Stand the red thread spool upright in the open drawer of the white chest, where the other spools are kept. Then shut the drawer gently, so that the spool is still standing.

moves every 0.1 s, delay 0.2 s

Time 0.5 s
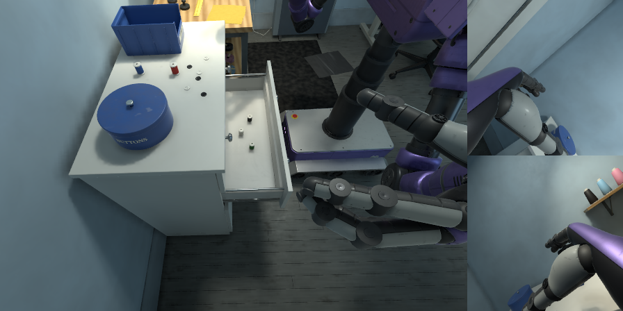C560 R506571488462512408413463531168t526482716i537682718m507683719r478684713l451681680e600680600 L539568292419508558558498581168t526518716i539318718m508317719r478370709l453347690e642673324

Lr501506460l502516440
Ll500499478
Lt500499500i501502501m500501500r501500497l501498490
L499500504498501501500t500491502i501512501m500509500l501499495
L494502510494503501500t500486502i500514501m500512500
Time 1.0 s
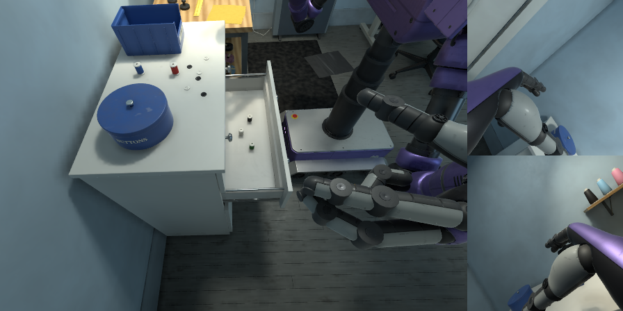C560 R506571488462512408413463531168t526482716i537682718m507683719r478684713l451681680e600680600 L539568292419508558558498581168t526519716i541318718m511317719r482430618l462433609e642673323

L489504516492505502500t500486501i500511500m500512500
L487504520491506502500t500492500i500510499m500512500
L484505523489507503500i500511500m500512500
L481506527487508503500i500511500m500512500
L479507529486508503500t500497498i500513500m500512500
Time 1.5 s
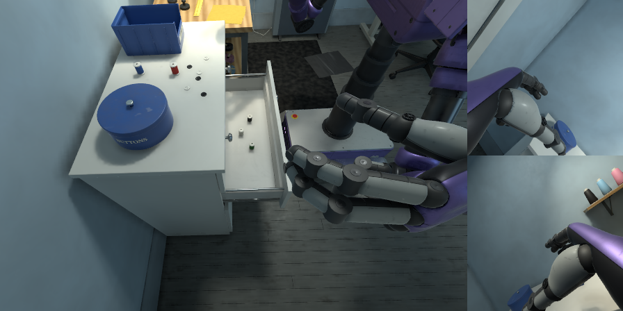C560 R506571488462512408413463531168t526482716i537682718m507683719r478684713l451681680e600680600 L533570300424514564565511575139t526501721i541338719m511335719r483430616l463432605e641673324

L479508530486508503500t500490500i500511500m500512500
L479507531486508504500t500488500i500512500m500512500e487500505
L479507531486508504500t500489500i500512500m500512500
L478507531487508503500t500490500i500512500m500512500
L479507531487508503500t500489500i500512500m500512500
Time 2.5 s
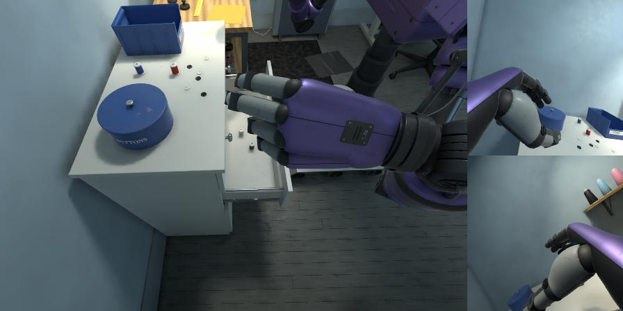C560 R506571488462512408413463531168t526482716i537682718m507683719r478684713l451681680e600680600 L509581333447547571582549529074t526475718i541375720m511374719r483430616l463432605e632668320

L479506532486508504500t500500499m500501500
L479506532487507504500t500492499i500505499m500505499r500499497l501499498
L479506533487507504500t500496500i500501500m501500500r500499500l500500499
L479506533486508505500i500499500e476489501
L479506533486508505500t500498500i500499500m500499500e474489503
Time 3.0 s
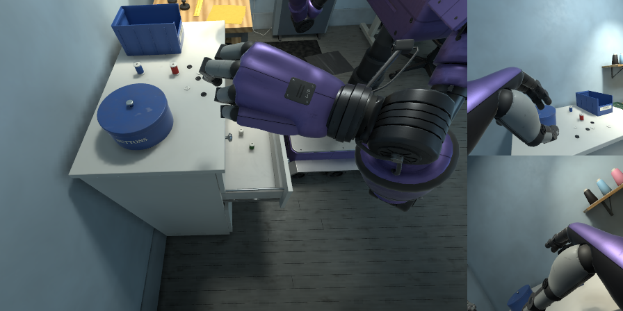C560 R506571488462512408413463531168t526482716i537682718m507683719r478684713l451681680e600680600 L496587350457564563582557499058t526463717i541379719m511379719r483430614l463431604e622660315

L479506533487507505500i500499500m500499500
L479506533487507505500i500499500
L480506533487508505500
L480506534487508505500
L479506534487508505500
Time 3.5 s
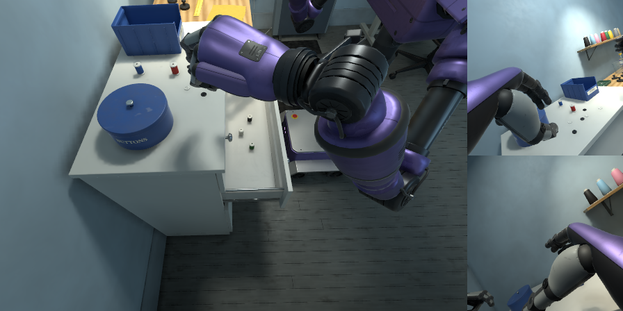C560 R506571488462512408413463532168t526482716i537682718m507683719r478684713l451681680e600680599 L484592366463578550576556467056t527460717i541377719m511377719r483429616l462432604e609650312

L479506534487508506500e470489514
L480506534487508506500e469490517
L480507535487508505500
L480507535487508506500
L480507535487508506500
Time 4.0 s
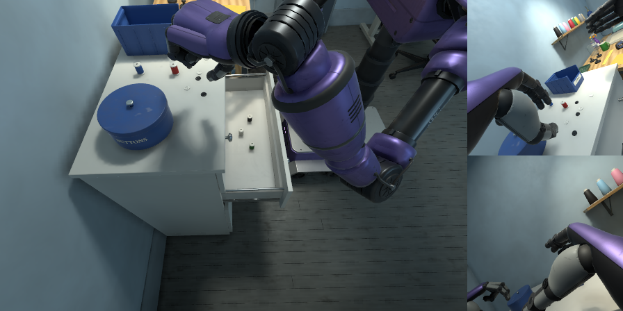C560 R506571488462512408413463532168t526482716i537682718m507683719r478684713l451681680e600680599 L472598383467588533564547439057t527460717i541377719m511377719r483429616l462432604e592638314

L480507535487508506500
L480507535487508505500
L480508535487509505500
L481508535487509505500
L481508535487509505500
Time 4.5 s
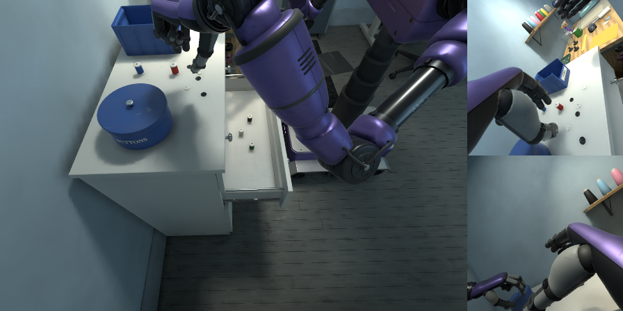C560 R506571488462512408413463532168t526482716i537682718m507683719r478684713l451681680e600680599 L460603398466593515551531420057t527460717i541377719m511377719r483429616l462432604e574627323

L481507535487509506500
L483507533488508506500
L485507529490507505500
L487505524492506504500
L490504520493505504500
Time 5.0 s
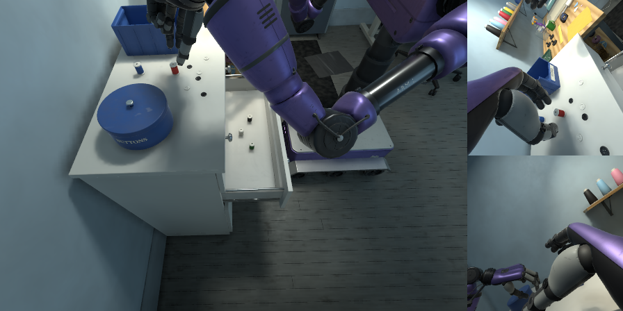C560 R506571488462512408413463532168t526482716i537682718m507683719r478684713l451681680e600680599 L448608416462592494533508406057t527460717i541377719m511377719r483429616l462432604e560616337

L494503514496504503500
L499501507499502502500
L501499502501500502500
hold
hold
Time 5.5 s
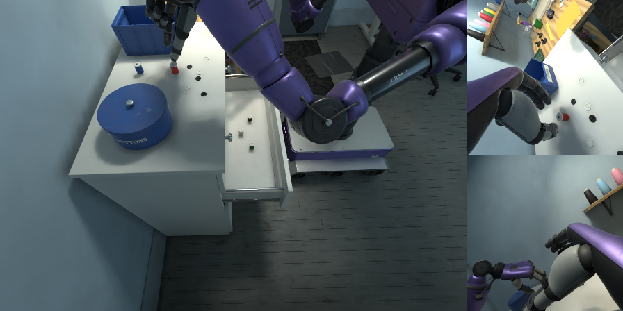C560 R506571488462512408413463531168t526482716i537682718m507683719r478684713l451681680e600680600 L443610423459590487526499404057t527460717i541377719m511377719r483429616l462432604e554611344

hold
hold
L502499502
hold
hold
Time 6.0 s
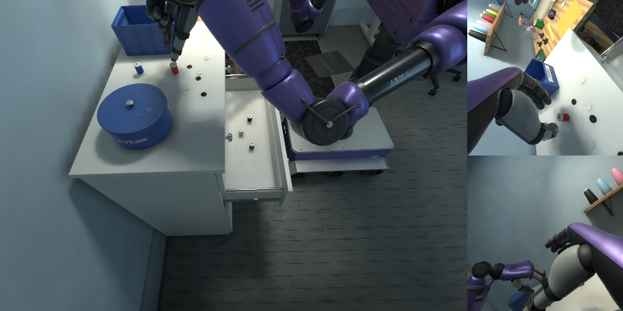C560 R506571488462512408413463531168t526482716i537682718m507683719r478684713l451681680e600680600 L443610423458590488527500404057t527460717i541377719m511377719r483429616l462432604e554612343

hold
L500505501t500496500i500504500m500505500
L499512501
L497522500i500504500m500505500
L496528499t499497500i500504500m500504500
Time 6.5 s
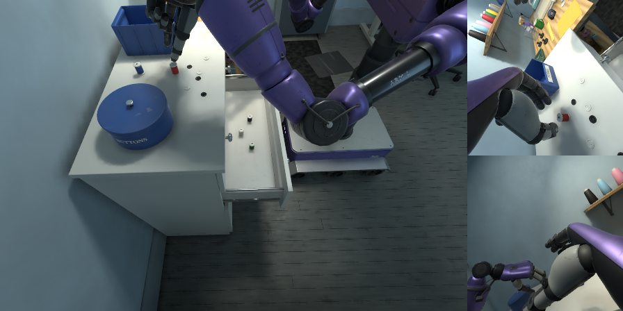C560 R506571488462512408413463531168t526482716i537682718m507683719r478684713l451681680e600680600 L443611423458590488527500404052t527458717i541379719m511379719r483429616l462432604e554612344

L496528498i500504500
L497525499t500497500i500504500m500505500
L498520500t500497500i500504500m500505500
L499514501t500497500i500504500m500505500
L500507501t500497500i500504500m500505500
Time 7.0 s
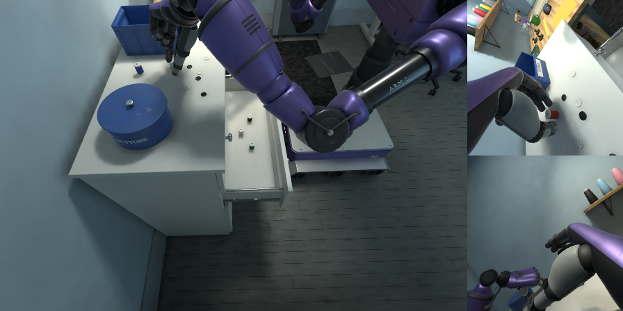C560 R506571488462512408412463531168t526482716i537682718m507683719r478684713l451681680e600680600 L440626422458590488527500404041t526453717i541385719m511386719r483429616l462432604e558619343

Lt500496500i500505500m500505500
Lt500496500i500505500m500505500
Lt500496500i500505500m500505500
Lt500496500i500505500m500505500
Lt500496500i500505500m500505500
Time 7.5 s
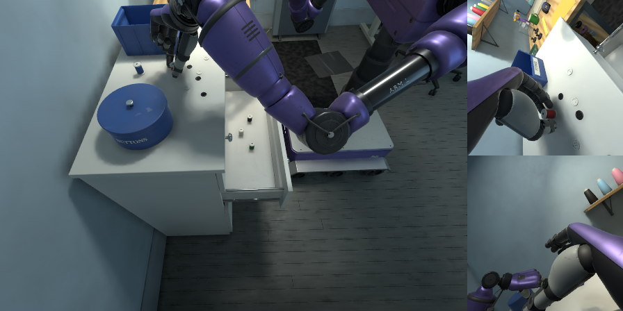C560 R506571488462512408413463531168t526482716i537682718m507683719r478684713l451681680e600680600 L440628422458590488527500404028t526448717i541393719m511394719r483429616l462432604e559621342

Lt500496500i500505500m500505500
Lt500496500i500505500m500505500
Lt500496500i500505500m500505500
Lt499496500i500505500m500505500
Lt499496500i500505500m500505500
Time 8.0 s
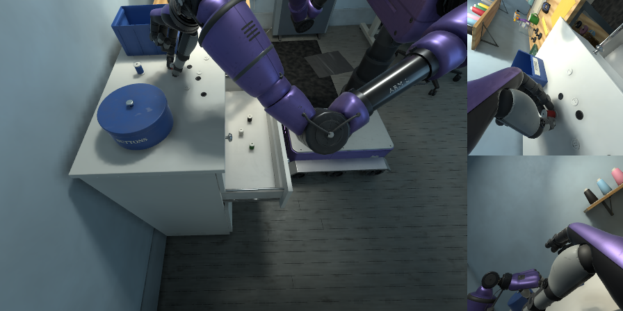C560 R506571488462512408413463531168t526482716i537682718m507683719r478684713l451681680e600680600 L440628422458590488527500404014t527442717i542400719m511402719r483429616l462432604e559621342

Lt499500500i500506500m500501500
Lt500498500i500501500m500502499
Lt501494498i499501499m499503498r500500498l501499498
Lt501490498i499501499m499505498r500500495l501499495
L501498501t501493498m499504498r500500495l502499495
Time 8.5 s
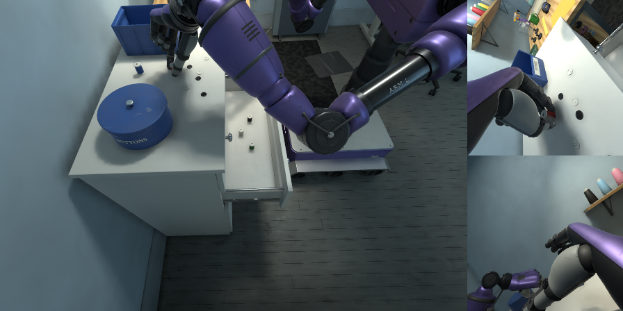C560 R506571488462512408413463531168t526482716i537682718m507683719r478684713l451681680e600680600 L440628422458590488527500404009t526441718i542406720m511405720r483429616l462432604e559621342

L502491501t500493499i499503499m500505498r500500495l501499496
L503482501r499500495l501499496
L506470501i499504499r499499495l501499496
L510462502t500493498r500499495l500499496
L517459502t500492497m500506497r500499495l500499496
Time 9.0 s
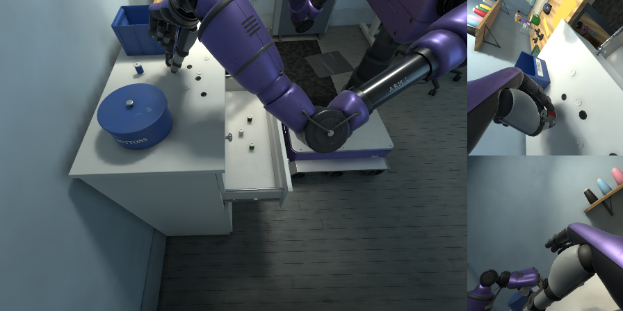C560 R506571488462512408413463531168t526482716i537682718m507683719r478684713l451681680e600680600 L440623422458590488527500404007t527439718i541405720m511405720r483429608l463430596e558620342

L521463502r500499495l500499496
L519473501t500491497i500504498m499506497r499499495l500499496
L514483501t500491498r499498497l500499497
R501501501 L507493501r499498498l500499498
Li499503499r500497498
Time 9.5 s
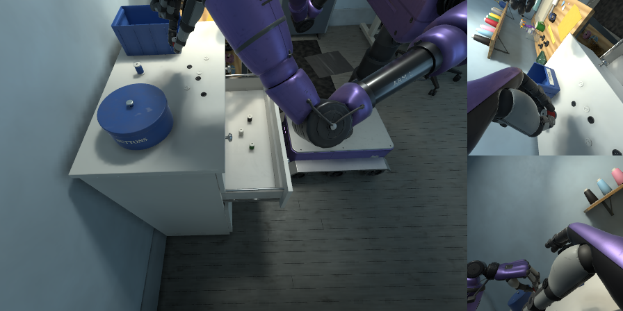C560 R506571488462512408413463531168t526482716i537682718m507683719r478684713l451681680e600680600 L449604422457589489527501404006t527439717i542406719m511406719r483428600l462428590e555611341

L501501502
hold
hold
hold
L507501496500501500500
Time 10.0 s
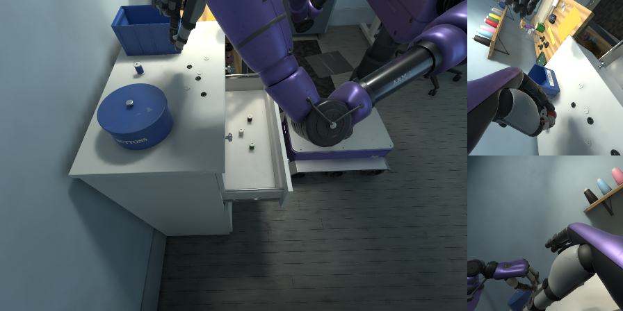C560 R506571488462512408413463531168t526482716i537682718m507683719r478684713l451681680e600680600 L450603422458590488527500404006t527438717i542406719m511405719r483425598l461427589e555610341

L515502490500502499500
L525503481500504499500
L533505476500505498500
L538507471500506497500e521516476
L540508469500506496500
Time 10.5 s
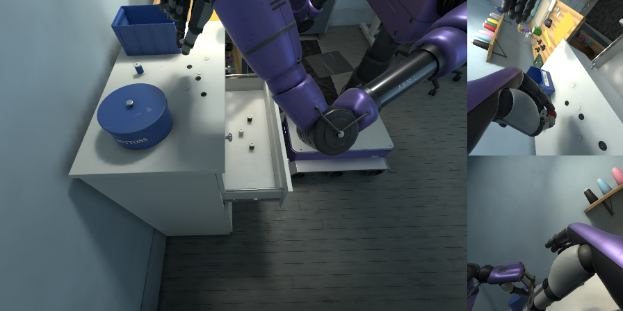C560 R506571488462512408412463531168t526482716i537682718m507683719r478684713l451681680e600680600 L458604416457590490522500403006t527438718i542406719m511405719r483425598l461427589e558612336

L541508468500506495500
L541508468499507494500
L540510469499507494500
L539513469499506494500
L539517469499506494500
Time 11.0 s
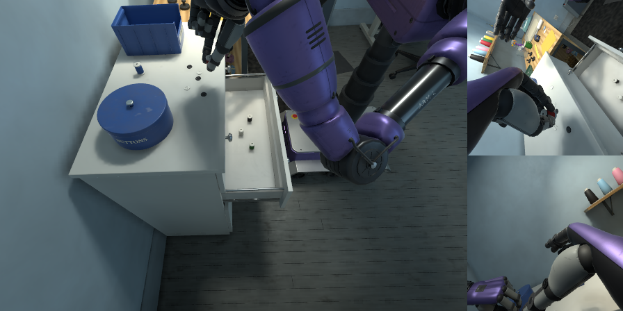C560 R506571488462512408412463531168t526482716i537682718m507683719r478684713l451681680e600680600 L480609399459591496510500400006t527438718i542406719m511405719r483425598l461427589e574620319

L538520470499506494500
L535525471498505494500
L532530473498505494500
L529535475499505494500e531515487
L526540477499505495500e531517490
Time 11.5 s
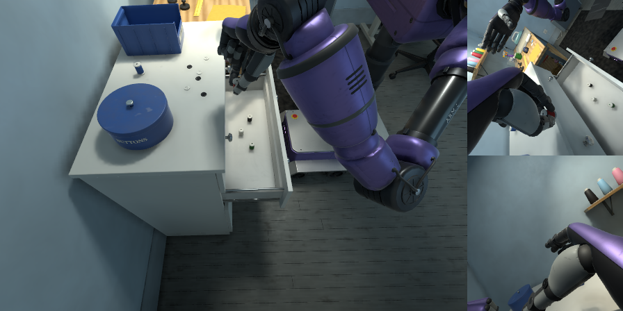C560 R506571488462512408412463531168t526482716i537682718m507683719r478684713l451681680e600680600 L500619383462593501499500400006t527438718i542406719m511405719r483425598l461427589e594626304

L522544481498504495500e529516493
L517547485498503496500
L513550488498502496500
L509552490498502497500
L505552494
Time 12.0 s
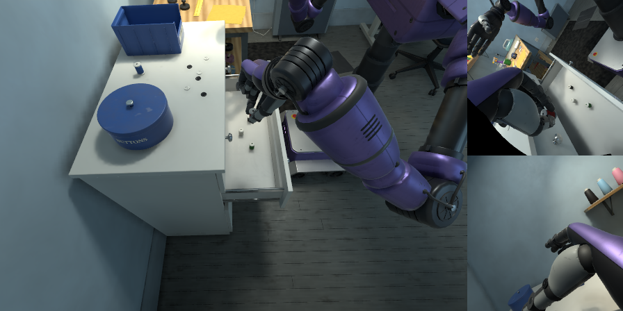C560 R506571488462512408412463531168t526482716i537682718m507683719r478684713l451681680e600680600 L512643372466594504491501400006t527438718i542406719m511405719r483425598l461427589e616634296

L502551497
L499551499
L497551500499500499500e505521514
L497551501
L498551500
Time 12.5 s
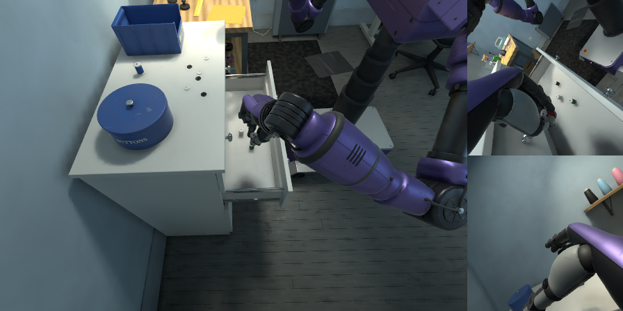C560 R506571488462512408412463531168t526482716i537682718m507683719r478684713l451681680e600680600 L513669369468595504489500401006t527438718i542406719m511405719r483425598l461427589e629643297

L499551500
L499551501
L500551501
L501550501
L501546501
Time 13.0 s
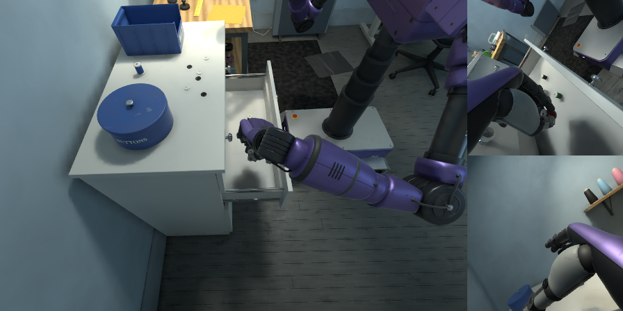C560 R506571488462512408412463531168t526482716i537682718m507683719r478684713l451681680e600680600 L512698369470595504489501401006t527438718i542406719m511405719r483425598l461427589e635652303

L501540501t499491498
L501529500e498513513
L501518501
L501508501
L501501501
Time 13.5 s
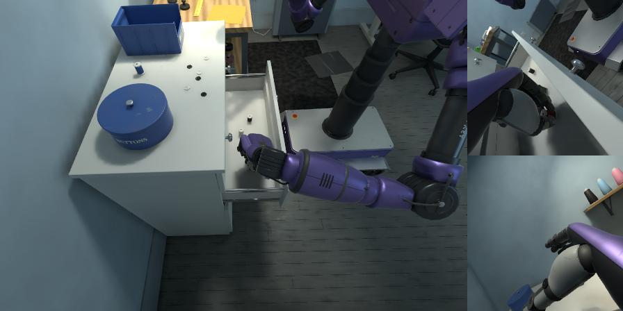C560 R506571488462512408412463531168t526482716i537682718m507683719r478684713l451681680e600680600 L512722369470595504489500401006t526438718i542406719m511405719r483425598l461427589e639659308

hold
hold
hold
hold
hold
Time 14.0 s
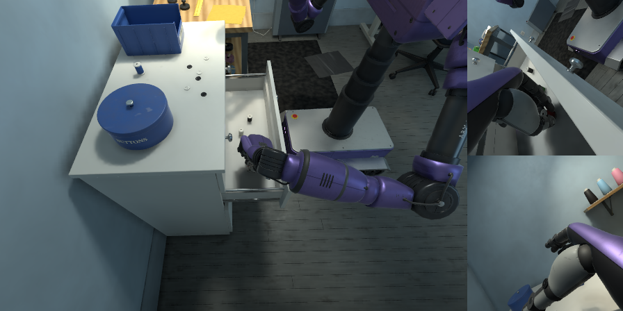C560 R506571488462512408413463531168t526482716i537682718m507683719r478684713l451681680e600680600 L512724369469595503489500401006t526438718i542406719m511405720r483425598l461427589e640660308

L500499499
hold
L501500500
hold
hold
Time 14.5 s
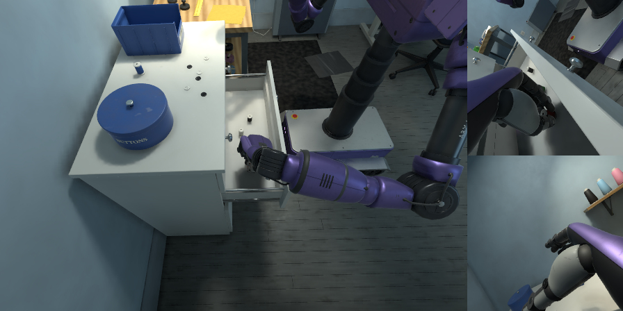C560 R506571488462512408413463531168t526482716i537682718m507683719r478684713l451681680e600680600 L511724368469595503489500401006t526438718i542406719m511405720r483425598l461427589e640660308

L501501501
L501503501
L501505501
L501504500t500493498i499502499m500504498
L501503500t500498500i500501500m500501500
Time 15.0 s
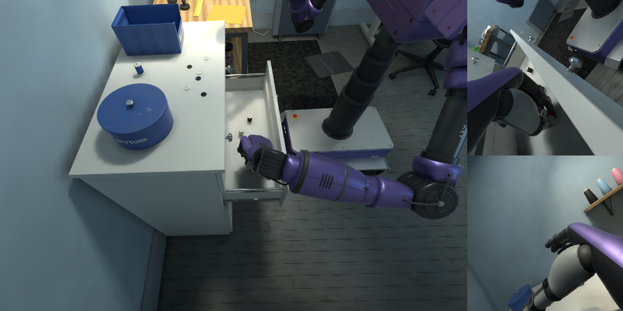C560 R506571488462512408413463531168t526482716i537682718m507683719r478684713l451681680e600680600 L512725369469595503489500401006t526438718i542406719m511405719r483425598l461427589e640660308

Lt500501500i500499500m500499500
Lt500502500i500498500m500498500
Lt500503500i500496500m500496500
Lt500504500i500495500m500495500
Lt501511500i502481502m500485500r500500505l501503506
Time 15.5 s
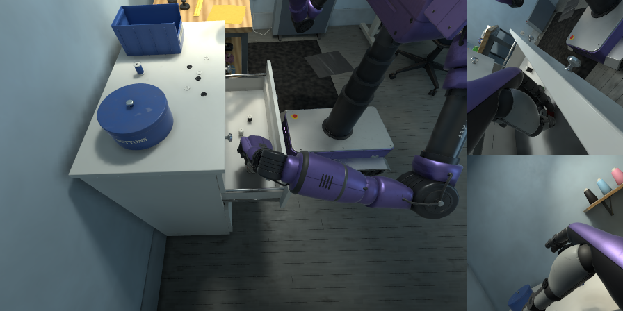C560 R506571488462512408413463531168t526482716i537682718m507683719r478684713l451681680e600680600 L512726369469595503489500401009t526440718i541405719m511404719r483425598l461427589e640660309

Li501477501m500485500r500502506l500502505
Lt500506500i500479500r500504512l501503510
Lt500501500i499487499r500501507l500501505
Lr499499506l501500503
Li500498500r500500504l501500503
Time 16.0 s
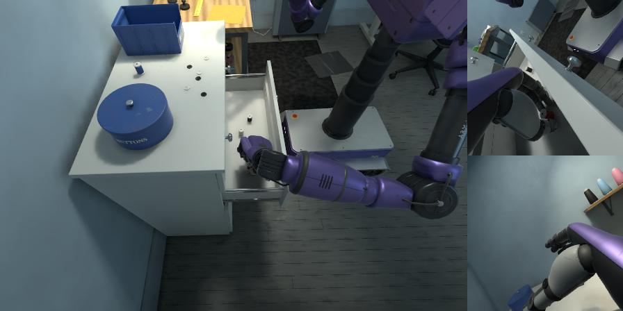C560 R506571488462512408413463531168t526482716i537682718m507683719r478684713l451681680e600680600 L512726369469595503489500401040t526450718i542382719m511386719r483429608l462431597e640660309

L501498500t500504500i500496500m500496500r500500504
L501492500i500497501r500501503l501500503
L501484500i500502501r500501502l501500503
L501477501i500506501
L501473501r500501501l500501502
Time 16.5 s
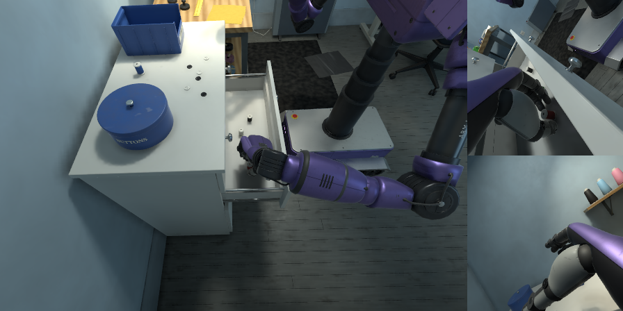C560 R506571488462512408413463531168t526482716i537682718m507683719r478684713l451681680e600680600 L512724368469595503489500401048t526454718i541375719m511383720r483428614l462431602e640660308

L501467501r500501501l500501501
L501460501
L503453500500500501500
L507449500e489490494
L513451500499499502500e495490493
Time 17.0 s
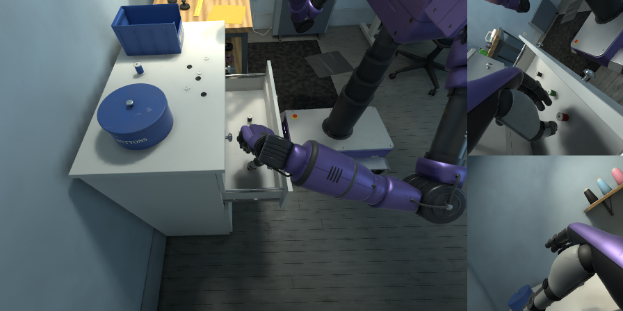C560 R506571488462512408413463531168t526482716i537682718m507683719r478684713l451681680e600680600 L512708369468595503489500401046t526454718i541381720m511382720r483430616l462432604e638655304

L517456499498499504500
L525468494498499505500
L531479489499498505500e530494490
L533488485499498505500e534510503
L533494483498499505500e533526517
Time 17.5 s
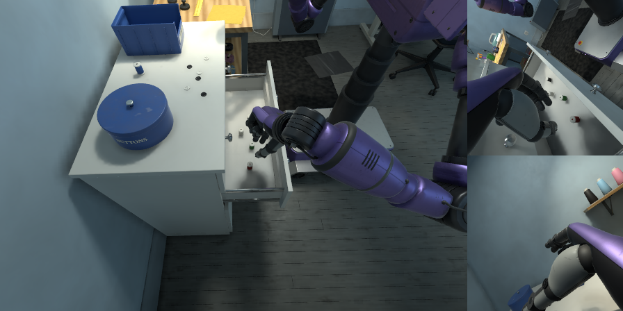C560 R506571488462512408412463531168t526482716i537682718m507683719r478684713l451681680e600680600 L521681366460592499492495400046t526454718i541382720m511382720r483430616l462432604e645647296

L533498483497498504500e530534527
L534501482495498503500e527536533
L536502480495498503500e527532535
L538504479495497503500e533520527
L538507478494496504500e540508519
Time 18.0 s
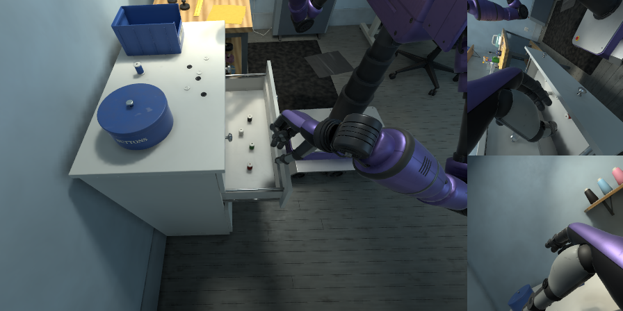C560 R506571488462512408412463531168t526482716i537682718m507683719r478684713l451681680e600680600 L539677356447585496496493400046t526454718i541382720m511382720r483430616l462432604e671661307

L538510477494496504500e544503519
L537517477494497505500e548504527
L536527476494496507500e552505538
L530538478494496507500e547506543
L519545485495496506500e532506541
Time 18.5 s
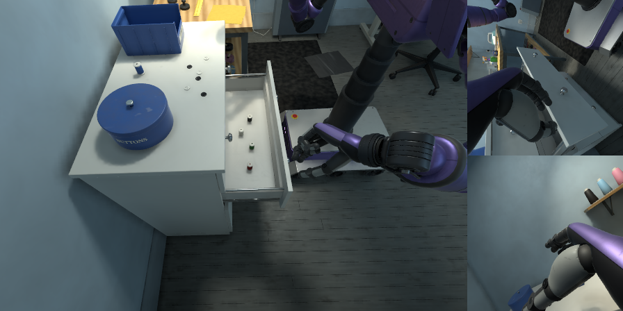C560 R506571488462512408412463531168t526482716i537682718m507683719r478684713l451681680e600680600 L557680344437577488503487401046t526454718i541382720m511382720r483430616l462432604e703669328

L508543492496497503500e514507530
L503533497497498501500
L501518500
L501508501499499499500
hold
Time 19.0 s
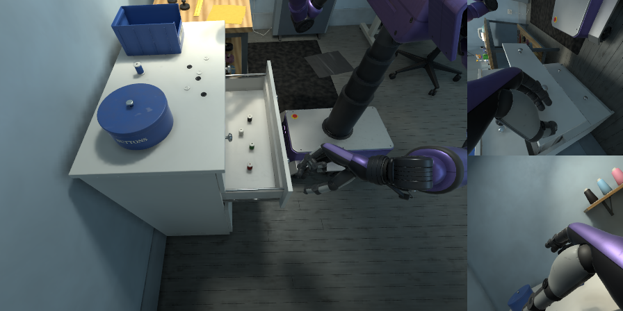C560 R506571488462512408412463531168t526482716i537682718m507683719r478684713l451681680e600680600 L564700336429568480510482402046t526454718i541382720m511382720r483430616l462432604e723672352

hold
L502500501
hold
hold
L502501501
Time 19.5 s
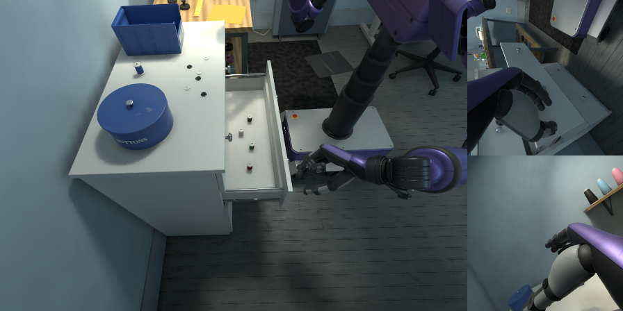C560 R506571488462512408413463531168t526482716i537682718m507683719r478684713l451681680e600680600 L564701335430568479510481402046t526454718i541382720m511382720r483430616l462432604e723672352

hold
hold
hold
L496500501
L491500501
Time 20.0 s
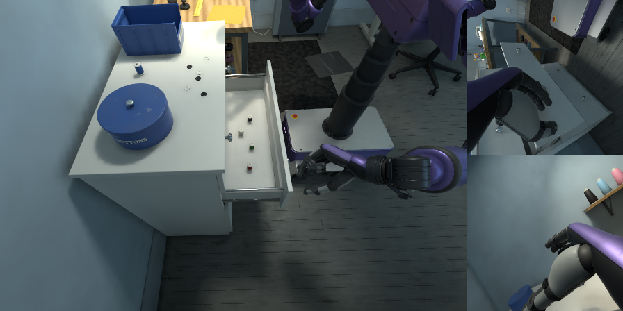C560 R506571488462512408413463531168t526482716i537682718m507683719r478684713l451681680e600680600 L565701336430568479510481402046t526454718i541382720m511382720r483430616l462432604e724672352

L487500501
L485500500
L487499500
L489499501e476508489
L488500501e476508490
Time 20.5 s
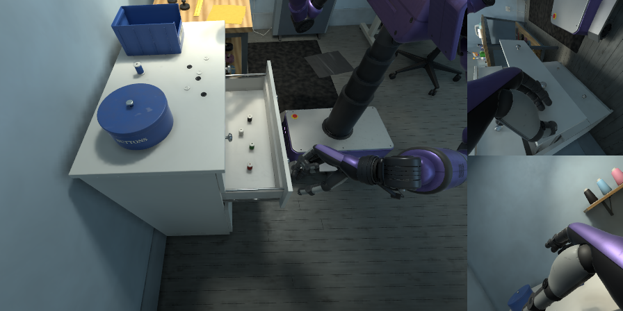C560 R506571488462512408413463531168t526482716i537682718m507683719r478684713l451681680e600680600 L559702335430568479510481402046t526454718i541382720m511382720r483430616l462432604e718673349

L485500500e474507489
L477499498m500497502e468508487
L472500499e464509486
L470500499m499497502e462508486
L470499499m499496502e462508488
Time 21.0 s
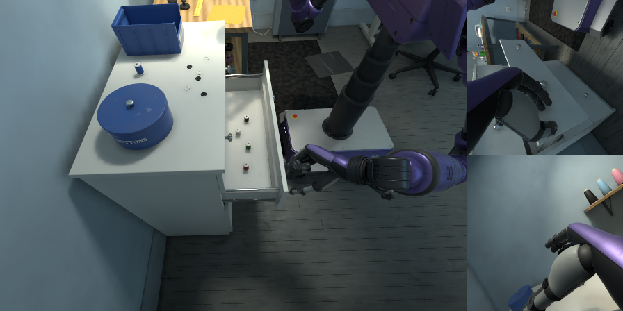C560 R506571488462512408413463531168t526482716i537682718m507683719r478684713l451681680e600680600 L550702336430569480509481402045t526454718i541382720m512384718r483430616l462432604e710676345

L471499499e463507490
L471500500e463507491
L471500499m499495503e464506491
L471499499e464506492
L471499499e464505494
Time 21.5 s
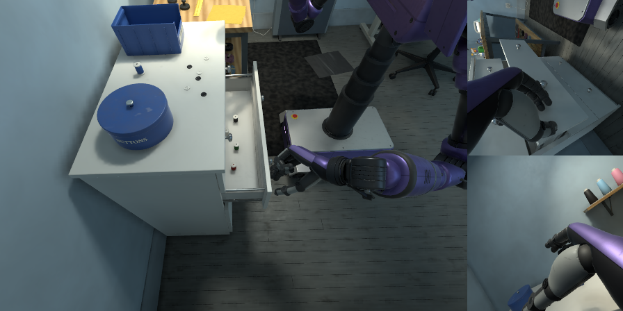C560 R506571488462512408413463531168t526482716i537682718m507683719r478684713l451681680e600680600 L535702335431569480509481402045t526454718i541382720m511384718r483430616l462432604e695679338

L471500500m499495503e464504495
L470500500e464503495
L470500500m499494503e464503496
L471500500e464503497
L471500500e465503498
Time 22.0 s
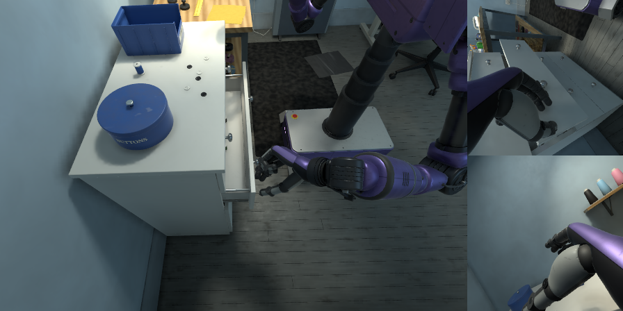C560 R506571488462512408413463531168t526482716i537682718m507683719r478684713l451681680e600680600 L520702335430569480509481402045t526454718i541382720m511383719r483430616l462432604e681680334

L471500500m500493503e465502498
L471499500e465501499
L474500500e468500500
L478500500e472500501
L484500500m500493503
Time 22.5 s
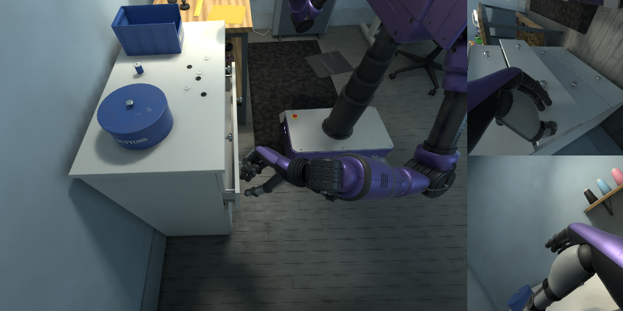C560 R506571488462512408413463531168t526482716i537682718m507683719r478684713l451681680e600680600 L506701334431569480509481402046t526454718i541382720m511383719r483430616l462432604e666680332

L488500500
L490500501m500492503
L491500501m500492502
L491500501
L491500501
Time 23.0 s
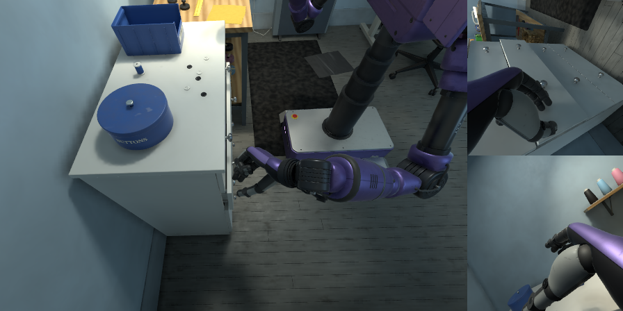C560 R506571488462512408413463531168t526482716i537682718m507683719r478684713l451681680e600680600 L499701334430569480509481402046t526454718i541382720m511383719r483430616l462432604e659680331

L491500501m499492503
L491500501
L492500501
L493500501
hold
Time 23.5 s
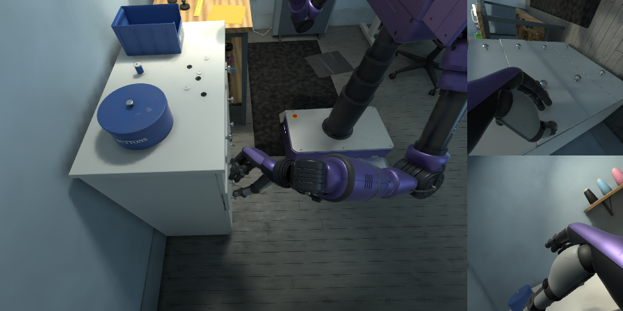C560 R506571488462512408413463531168t526482716i537682718m507683719r478684713l451681680e600680600 L495701334430568479510481402046t526454718i541382720m511381719r483430616l462432604e656679331

Lm500495502
hold
Lm500496502
L500500502
L507499502
